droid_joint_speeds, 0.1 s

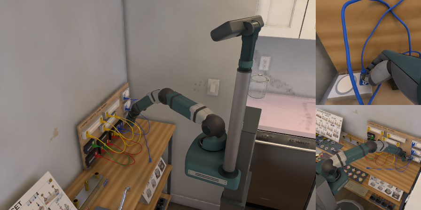R joints 25 77 53 14 -157, 767 -357 899, 73 -60 -32, -9 39 -92, 2, tips 18 33 124, 17 54 126, 6 45 62. Torso joints 752. Camera -151 1131 1940, 36 -81 -47, -91 -41 0

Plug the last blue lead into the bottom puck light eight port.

[0.00, 0.01, -0.01, 0.01, 0.00, 0.99, 0.000, -0.032, 0.001, -0.007, 0.023, -0.009, 0.000, 0.000, 0.000, 0.000]
